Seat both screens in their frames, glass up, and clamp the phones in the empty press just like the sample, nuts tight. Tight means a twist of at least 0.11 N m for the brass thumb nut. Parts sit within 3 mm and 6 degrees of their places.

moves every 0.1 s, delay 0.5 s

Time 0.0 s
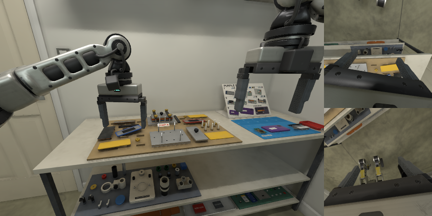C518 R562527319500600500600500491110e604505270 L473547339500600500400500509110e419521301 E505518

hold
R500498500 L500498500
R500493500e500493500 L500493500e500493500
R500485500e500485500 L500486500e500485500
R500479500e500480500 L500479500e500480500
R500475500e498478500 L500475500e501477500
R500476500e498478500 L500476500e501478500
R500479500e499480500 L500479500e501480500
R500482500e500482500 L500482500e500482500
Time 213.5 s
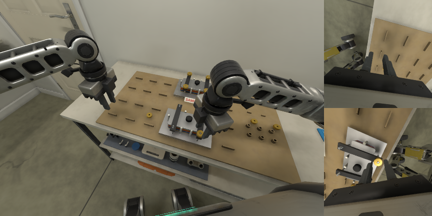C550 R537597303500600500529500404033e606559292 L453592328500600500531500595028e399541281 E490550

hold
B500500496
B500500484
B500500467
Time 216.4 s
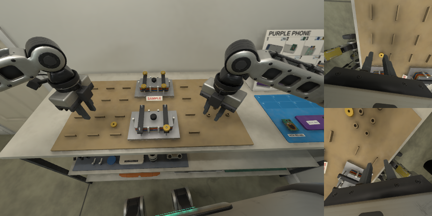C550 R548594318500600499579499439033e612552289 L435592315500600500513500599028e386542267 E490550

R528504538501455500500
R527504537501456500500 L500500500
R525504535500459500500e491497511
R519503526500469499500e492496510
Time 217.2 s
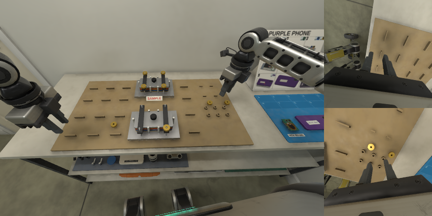C550 R573598352500600499577501564033e612549291 L419592304500600500497500600028e376540246 E490550

hold
hold
hold
hold
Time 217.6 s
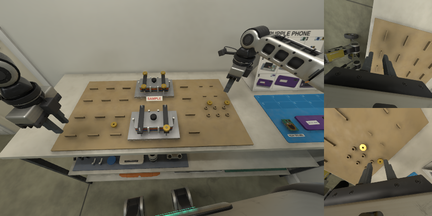C550 R578599359500600500555500583033e609548294 L419593304500600500497500600028e376540246 E490550

R501502499500496500500
R502503499500491500500
R504506498500483500500
R505508497500476500500
R505509496500472500500
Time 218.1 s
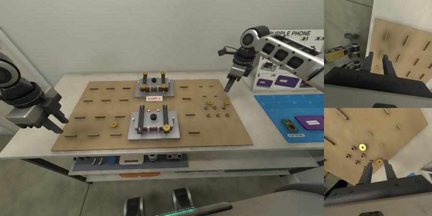C550 R579599359500600499554501584033e609548294 L419593304500600500497500600028e376540246 E490550

R506509496500470500500
R506509496501470500500
R506509496501470500500
R506510496500470500500
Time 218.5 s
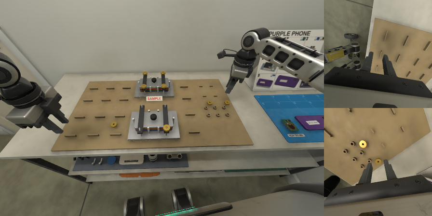C550 R580600359500600499541500591033e609548294 L419593304500600500497500600028e376540246 E490550

R505511497500472500500
R504518497500479500500
R503525497500487500500
R502525498
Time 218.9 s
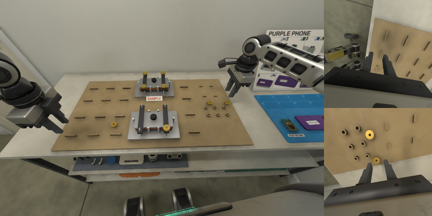C550 R582605357500600500492500600033e611549291 L419593304500600500497500600028e376540246 E490550

R501520500500499500500
R500512500
R500506500
R500503500
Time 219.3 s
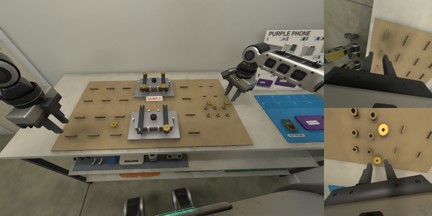C550 R585612355500600500456500590033e613550289 L419593304500600500497500600028e376540246 E490550

R500501500500500500467
hold
hold
R500500500
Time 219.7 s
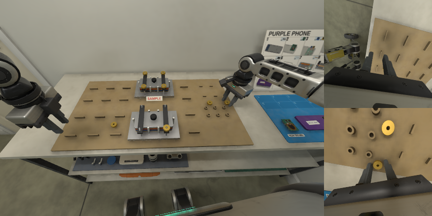C550 R585619355500600500454500589033e612553289 L419593304500600500497500600028e376540246 E490550

hold
hold
R500493500
R500484500
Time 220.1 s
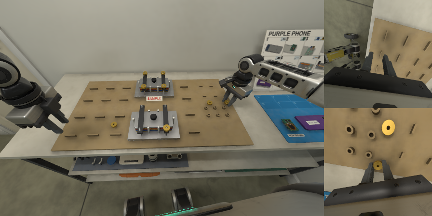C550 R585620355500600500454500589024e612553289 L419593304500600500497500600028e376540246 E490550

R500471500e504487501
R499461500500499500500
R492458498500495500500
R482462496500488500500
R465476492499477500500
R450491489499466500500
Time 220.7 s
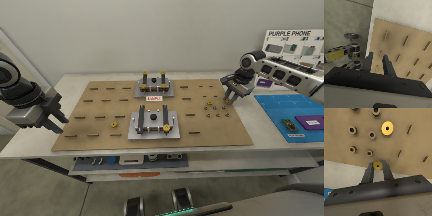C550 R585615355500600500454500589024e612552289 L419593304500600500497500600028e376540246 E490550

R444498487500461500500
R443499487500461500500
R443499487500461500500e478501520
R443499487500461500500e474502521
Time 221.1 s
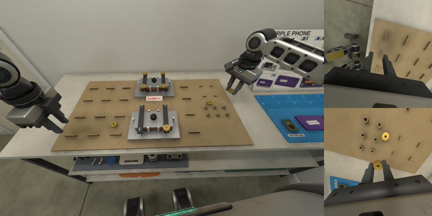C550 R579598354500600501442499582024e613546290 L419592304500600500497500600028e376540246 E490550

R443499487500461500500e470504521
R443499487499461500500e467503521
R443499487499461501500
R444499487500462501500
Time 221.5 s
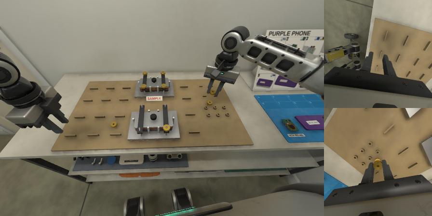C550 R554596348500600500407500536024e606548297 L419592304500600500497500600028e376540246 E490550

R449499488500465501500
R456500490500470500500
R471504494500480500500
R485508497500489501500
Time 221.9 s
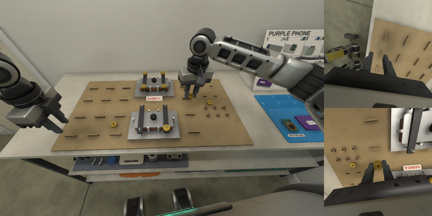C550 R529596342501600500403501476024e593549306 L419592304500600500497500600028e376540246 E490550

R495508498
R499505500
R500503500
hold
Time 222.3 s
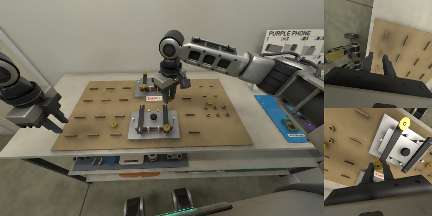C550 R508596337501600500426500432024e576550313 L419592304500600500497500600028e376540246 E490550

hold
hold
hold
hold
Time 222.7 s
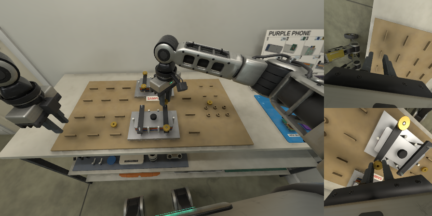C550 R506599337500600500431500428024e573551313 L419592304500600500497500600028e376540246 E490550

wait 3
R500502500
R500504500
R500505500
R500505500
R500505500
R500505500
R500505500
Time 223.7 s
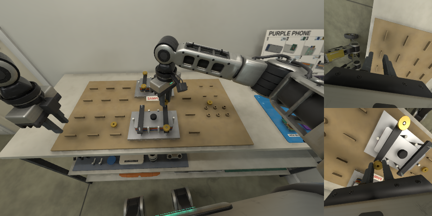C550 R506599337500600500430500428024e573551313 L419592304500600500497500600028e376540246 E490550

R500505500
R500504500
hold
hold
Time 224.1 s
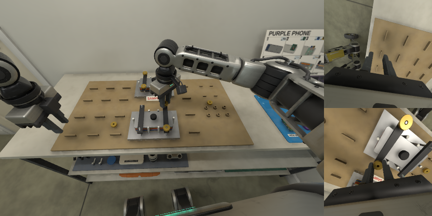C550 R506602337500600500430500428024e573552313 L419592304500600500497500600028e376540246 E490550

R500500500
hold
hold
hold
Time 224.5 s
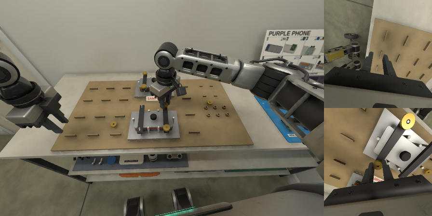C550 R506603337500600500430500428023e573553313 L419592304500600500497500600028e376540246 E490550

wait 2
R500500500500523500500
R500500500500546500500
R500500500500554500500
R500500500500554500500
R500500500500554499500
R500500500500555499500
R499500500500555500500
R499500500500555500500
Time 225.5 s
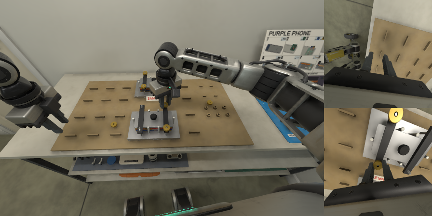C550 R506603337500600500415500447023e573554312 L419592304500600500497500600028e376540246 E490550

R499500500500555500500
R499500500500555500500
R499500500500555500500e499501500
R499500500500554500500e501496501
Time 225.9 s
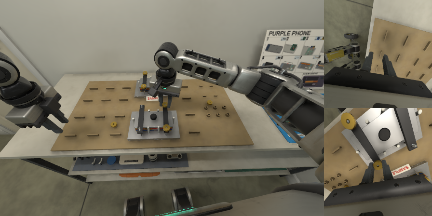C550 R506603337500600500407500537023e572558311 L419592304500600500497500600028e376540246 E490550

R499500500500554500500
R499500500500555500500e500498501
R499500500500555500500
R499500500500555500500e499501500
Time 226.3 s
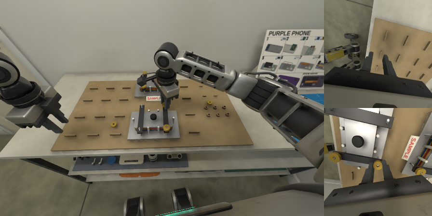C550 R506603337500600500456500590023e571562310 L419592304500600500497500600028e376540246 E490550

R499500500500555500500e501497501
R499500500500555500500
R499500500500555500500e500500500
R499500500500555500500e501497501
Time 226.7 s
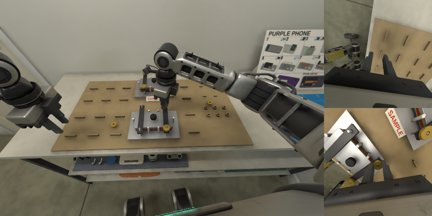C550 R506603337500600500537500593023e571562310 L419593304500600500497500600028e376540246 E490550

R500501500500555500500
R500501500500555500500e501500500
R500501500501555500500
R500501500501554500500e499504498
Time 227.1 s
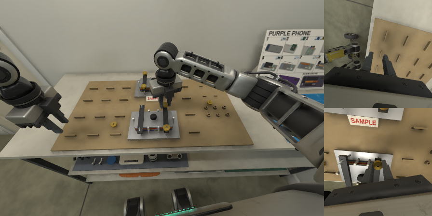C550 R506603337500600500597500524023e571562310 L419592304500600500497500600028e376540246 E490550

R500501500500554500500
R500501500500551500500
R500501500500532500500
R500501500500512500515
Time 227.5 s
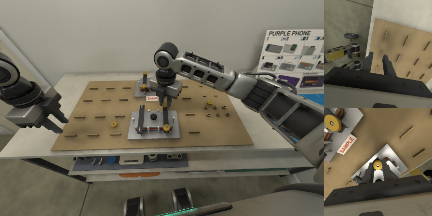C550 R506603337500600500583500444023e571561310 L419592304500600500497500600028e376540246 E490550

R500501500500502500510
R500500500
hold
R500499500500496500500
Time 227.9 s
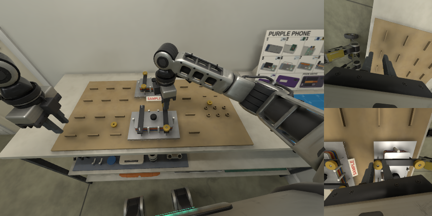C550 R506604337500600500525500403023e570565309 L419593304500600500497500600028e376540246 E490550

R500500500500476500500
R500500500500456500500
R500500500500447500500e505488505
R500500500500445500500
